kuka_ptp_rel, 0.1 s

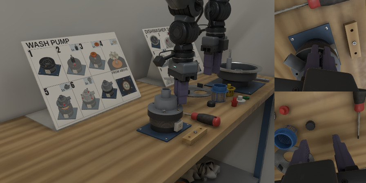R joints 107 42 -124 122 -64 -1 -8, 390 -213 150, 0 1 -100, 10 99 1, 46. L joints 95 4 -118 99 -62 1 64, 395 -7 93, 0 0 -100, -87 50 0, 9. Torso joints 586. Base. Camera -4 689 374, 61 -73 -31, -77 -64 0

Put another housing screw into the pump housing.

L: PTP_REL {A1 -0.09, A2 -0.03, A3 -0.06, A4 -0.10, A5 0.05, A6 -0.06, A7 -0.06}
L: GRIP(0.2)
